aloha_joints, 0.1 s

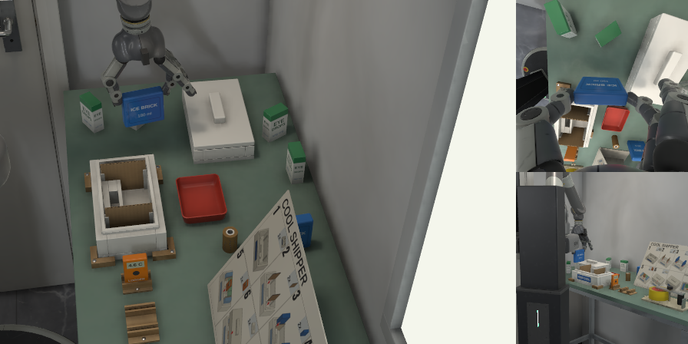R joints -28 32 -28 116 13 42 -4, 546 37 183, 2 -1 -100, 93 -37 3, 88, tips 0 -59 176, 30 103 173, 0 52 178, -30 104 172. Torso joints 873. Base. Camera -331 -1225 1394, 51 51 -69, 74 -67 4
[-0.487, 0.555, -0.481, 2.024, 0.221, 0.732, -0.070, 0.58, 0.000, -0.059, 0.176, 0.030, 0.103, 0.173, 0.000, 0.052, 0.178, -0.030, 0.104, 0.172, 0.873, 0.000, 0.000, 0.000]

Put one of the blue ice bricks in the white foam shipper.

[-0.505, 0.452, -0.539, 2.135, 0.181, 0.731, -0.035, 0.48, 0.000, -0.042, 0.176, 0.030, 0.098, 0.175, 0.000, 0.027, 0.175, -0.030, 0.101, 0.173, 0.873, 0.000, 0.000, 0.000]
